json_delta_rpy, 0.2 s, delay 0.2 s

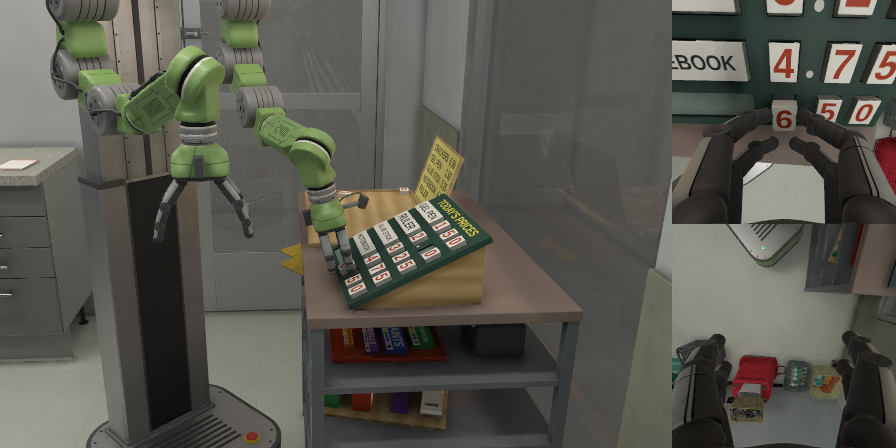R 494 -230 210, 0 0 -100, 61 80 0, 126, tips 18 -74 147, 18 74 147, -18 74 147, -18 -74 147. L 496 103 50, 14 18 -97, 78 -63 -1, 23, tips 18 20 146, 18 -20 146, -18 -13 145, -18 14 145. Base. Camera 1356 -819 565, -65 69 -32, 73 69 1

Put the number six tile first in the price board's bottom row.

{"left": {"grip": 0.07, "thumb": {"thumb_x": 0.0, "thumb_y": 2.6, "thumb_z": 0.9}, "index": {"index_x": 0.0, "index_y": -3.2, "index_z": 1.4}, "middle": {"middle_x": 0.0, "middle_y": -3.0, "middle_z": 0.6}, "ring": {"ring_x": 0.0, "ring_y": 4.0, "ring_z": 1.4}}}
